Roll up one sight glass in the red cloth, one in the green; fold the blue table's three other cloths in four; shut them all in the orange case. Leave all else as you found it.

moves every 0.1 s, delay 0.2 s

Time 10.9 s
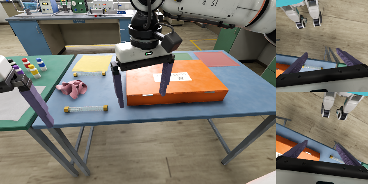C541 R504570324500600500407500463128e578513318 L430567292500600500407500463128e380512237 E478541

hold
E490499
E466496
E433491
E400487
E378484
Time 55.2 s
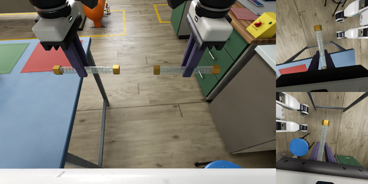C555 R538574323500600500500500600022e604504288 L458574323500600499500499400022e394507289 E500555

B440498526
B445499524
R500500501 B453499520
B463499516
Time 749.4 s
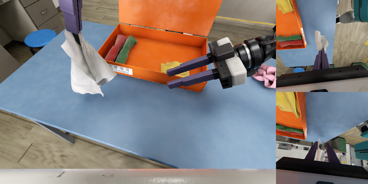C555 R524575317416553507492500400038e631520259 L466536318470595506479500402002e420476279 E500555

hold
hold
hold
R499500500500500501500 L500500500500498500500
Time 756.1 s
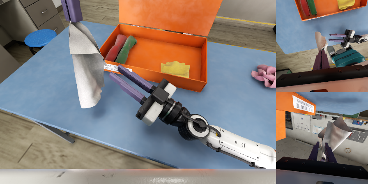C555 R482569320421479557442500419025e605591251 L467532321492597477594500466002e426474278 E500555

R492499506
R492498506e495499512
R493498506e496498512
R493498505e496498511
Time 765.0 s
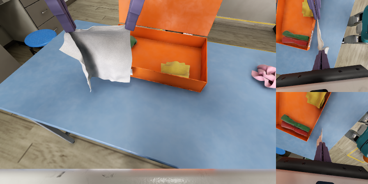C555 R494544335467594497508500400002e566475281 L457544332511599501510500400002e399487276 E500555

R502499499500499498500 L501501499501500499500
R504497499500499497500e499501501 L504502497501500497500
R506495497501499494500e499500500 L507504495501499494500
R509493496501498492500e496498498 L511505494501499492500
R512491494501498490500e494497497 L514506492501499489500
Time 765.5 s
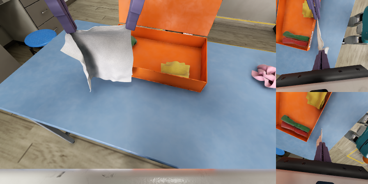C555 R496543335470595497509500400002e566475281 L458544331514599502510501400002e397488275 E500555

R514490494501497488500e493498498 L517507490501498487500
R514490494502497488500e490496496 L518507490501498486500
R514490493501497488500 L518507491502498487500
R514490493501498488500 L519507491502498487500
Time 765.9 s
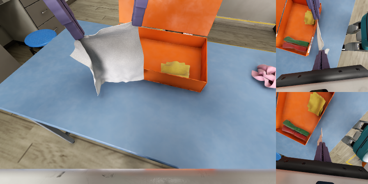C555 R500540333483598498512500401002e564474280 L464547328528596504512501401002e392491273 E500555

R514490494502497488500 L520507492502498486500
R514490494502497488500 L521506492502498486500
R514489494502498488500 L522505492502498487500
R514490494502498489500 L522505493502498487500
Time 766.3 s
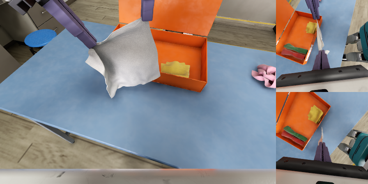C555 R507535330503600501517500401002e557471276 L473550324549587509516501401002e383499269 E500555

R514490494502497489500 L522505493502497487500
R514490494502497488500 L523504493503497487500e492510495
R514490493502497488500 L524504493503498487500e494509497
R514490493503498489500 L525503494503498486500e495510499
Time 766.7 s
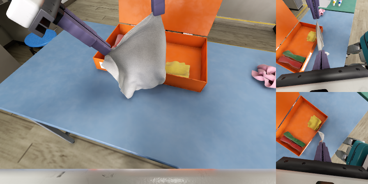C555 R512531328517598504520500402002e554469273 L482552321563577513520500402002e379503268 E500555

R514490494503498489500 L526503495503498486500
R513490494502497488500e494498494 L525503495503498487500
R511491495502497489500e497500498 L524503495503498487500
R510493496503498489500e496499496 L524504497503497487500
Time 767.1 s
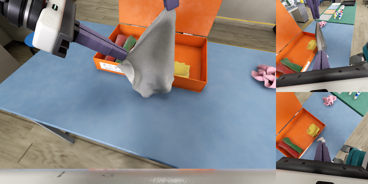C555 R518527325534594509523501403002e551466268 L493554319576562518523501403002e377508267 E500555

R509493496503498489500 L523504498504497487500
R508494496503497489500 L522504499504498487500
R507495497503497489500 L521503499504498488500
R506496498503498490500 L519503499503498489500
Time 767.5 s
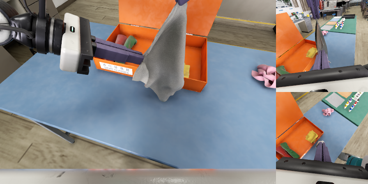C555 R523523323548587514527500404002e549465266 L503555317586545524527501404002e378510270 E500555

R505496498503498491500 L516502499503498491500
R504497498502499494500 L511502501502498493500
R502498499501499496500 L506501501501499496500
R501499500
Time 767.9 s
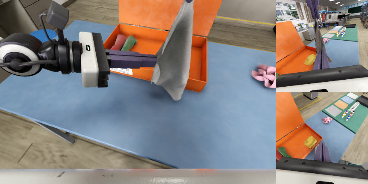C555 R525521321560578519531500405002e545464263 L512556316592529528530500404002e386503276 E500555

hold
L500501501500500500500
L500501501
hold
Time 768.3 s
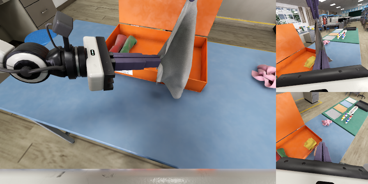C555 R526521321563575521531500405002e544464262 L513556317592525529530500405002e388503278 E500555

hold
hold
hold
hold
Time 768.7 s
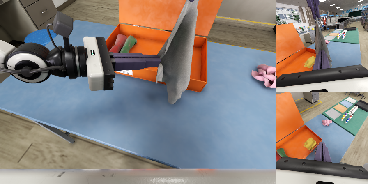C555 R526521321562575521531500405002e544464262 L513556317592524529530500405002e388504279 E500555

hold
hold
hold
hold
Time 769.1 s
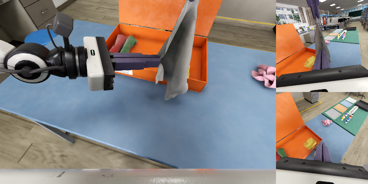C555 R526521321562575521531500405002e544464263 L513556317592524529530500405002e388504279 E500555

hold
hold
hold
hold
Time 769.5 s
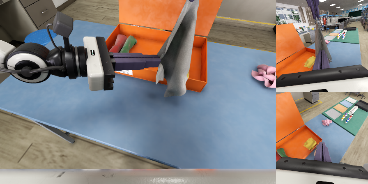C555 R526521321562575521531500405002e544464263 L513556317592524529530500405002e388504279 E500555

hold
hold
hold
hold
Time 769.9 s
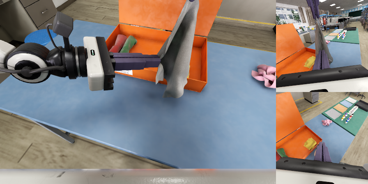C555 R526521321562575521531500405002e544464263 L513556317592524529530500405002e388504279 E500555

hold
hold
hold
hold
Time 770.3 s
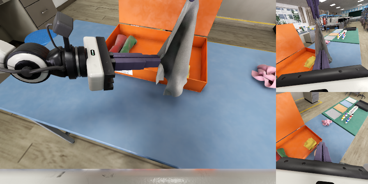C555 R526521321562575521531500405002e544464262 L513556317592524529530500405002e388504279 E500555

hold
hold
hold
hold
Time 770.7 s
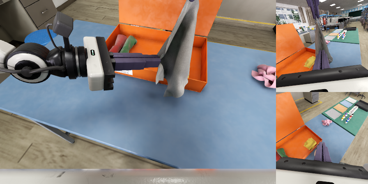C555 R526521321562575521531500405002e544464262 L513556317592524529530500405002e388504279 E500555

hold
hold
hold
hold
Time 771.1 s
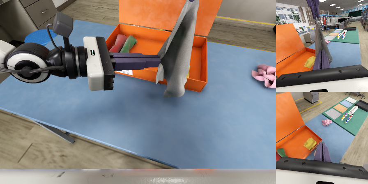C555 R526521321562575521531500405002e544464262 L513556317592524529530500405002e388504279 E500555

hold
hold
hold
hold
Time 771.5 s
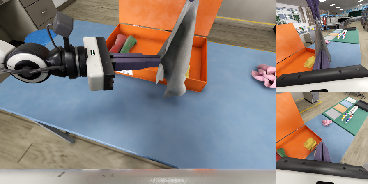C555 R526521321562575521531500405002e544464262 L513556317592524529530500405002e388504279 E500555

hold
hold
hold
L500500500500500500510
